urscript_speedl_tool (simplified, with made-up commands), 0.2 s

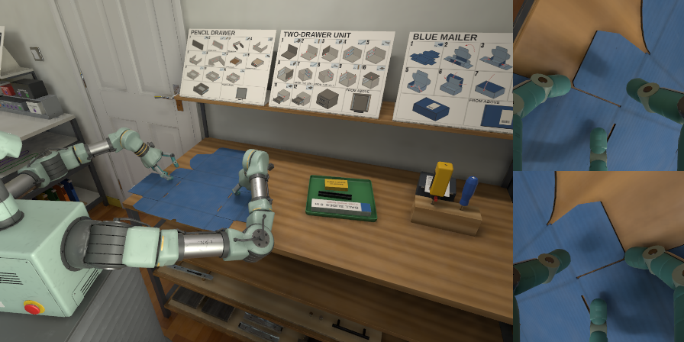R -71 710 992, -20 83 52, 1 54 -84, 59, tips 0 -38 147, 34 17 147, -32 19 146. L -417 709 1138, 52 83 22, 61 -54 58, 60, tips 0 38 146, 35 -17 147, -32 -19 146. Base. Camera 738, -2 53 84, 100 4 0

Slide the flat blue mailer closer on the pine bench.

right: speedl(in_tool([-0.092, 0.161, -0.087, 0.00, 0.00, 0.00]), a=5)
right: rq_move(144)
right: set_thumb([0.000, 0.000, 0.000])
right: set_index([0.001, 0.006, -0.004])
right: set_middle([0.000, 0.000, 0.000])
left: speedl(in_tool([-0.109, -0.159, -0.082, 0.00, 0.00, 0.00]), a=5)
left: rq_move(144)
left: set_thumb([0.000, 0.000, 0.000])
left: set_index([0.000, 0.000, 0.000])
left: set_middle([0.000, 0.000, 0.000])
set_base([0.000, 0.000, 0.00])
